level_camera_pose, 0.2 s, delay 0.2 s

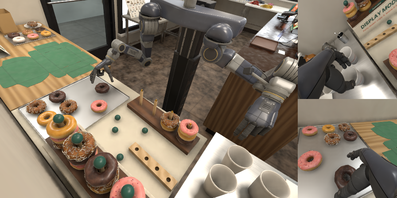R -232 609 784, 11 87 -49, -98 1 -20, 96, tips 15 -12 123, 23 105 124, 6 106 125, -10 40 66, -21 39 59. L 372 431 332, 0 100 0, 65 0 76, 39, tips 15 -20 125, 24 -74 125, 6 -74 125, -10 -40 66, -21 -39 59. Base. Camera 689, 6 68 73, 100 -9 0
R442652446511587451402501480096t500500500i500500500m500500500r500500500l500500500 L593608333500600500565500576039t500500500i500500500m500500500r500500500l500500500 B500500500

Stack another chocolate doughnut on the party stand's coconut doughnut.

R440653447510587451402500480096t500501501l500500499 Ll500500499
